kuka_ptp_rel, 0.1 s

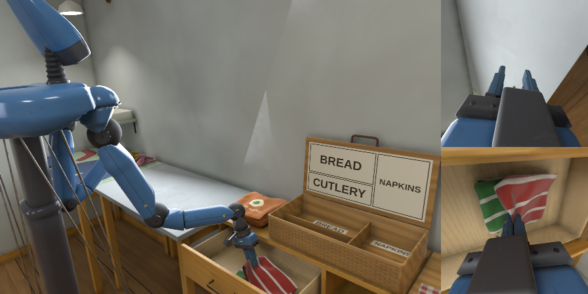R joints 31 16 73 -15 -77 -34, 476 -517 734, 4 -31 -95, 8 -95 31, 6. L joints 13 -15 139 7 -90 -101, 426 267 930, 56 0 -83, -83 0 -56, 40. Torso joints 665. Base. Camera -356 -1269 1547, 66 71 -27, 72 -69 -7

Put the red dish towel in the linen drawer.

R: PTP_REL {A1 -1.30, A2 -0.83, A3 -0.08, A4 -2.28, A5 1.58, A6 2.32}
R: GRIP(0.4)
